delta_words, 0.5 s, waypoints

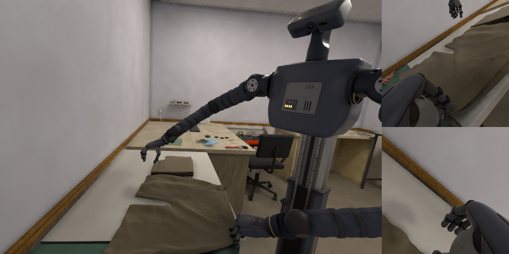R -211 400 950, -21 98 -3, -97 -21 -13, 42, tips 15 18 124, 21 75 125, 4 76 125, -13 76 122, -28 78 109. L 205 508 555, -22 93 29, 90 31 -31, 0, tips 11 -51 120, 21 -55 126, 4 -59 128, -13 -47 122, -28 -49 109. Base. Camera 532, 1 20 98, 100 -6 0

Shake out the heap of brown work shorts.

R right 13 down 1 away 44 cw 3 close 1t500500500i500500500m500500500r500500500l500501500 L left 11 away 19 cw 4t509478487i499523490m501515492l500500500 B500500530
